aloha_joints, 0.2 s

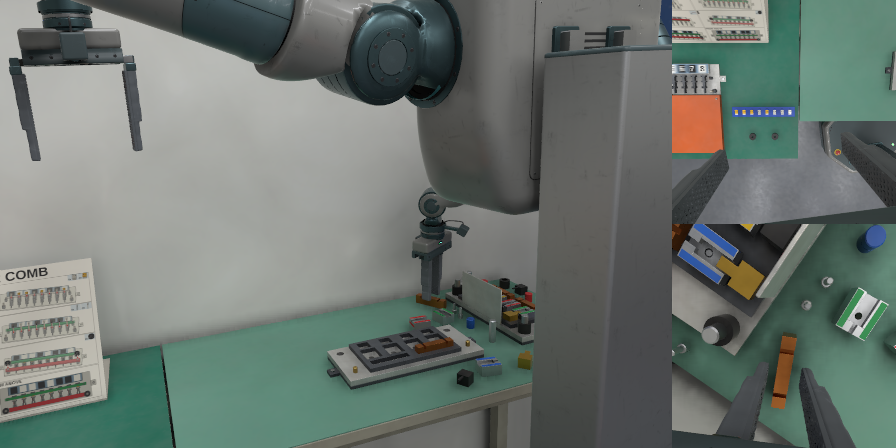R joints 59 37 -92 75 -114 62 24, 638 -291 38, 6 -1 -100, -36 93 -3, 36. L joints 10 108 1 117 110 -91 26, 401 529 535, 0 0 -100, 0 -100 0, 128. Torso joints 927. Base. Camera -500 593 608, 86 -45 -25, -48 -88 -5
[0.167, 1.880, 0.012, 2.045, 1.926, -1.590, 0.454, 1.00, 1.027, 0.643, -1.602, 1.305, -1.983, 1.081, 0.413, 0.28, 0.927, 0.000, 0.000, 0.000]

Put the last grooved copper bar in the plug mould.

[0.168, 1.880, 0.011, 2.045, 1.926, -1.591, 0.454, 1.00, 1.011, 0.629, -1.602, 1.274, -1.989, 1.062, 0.410, 0.28, 0.927, 0.000, 0.000, 0.000]
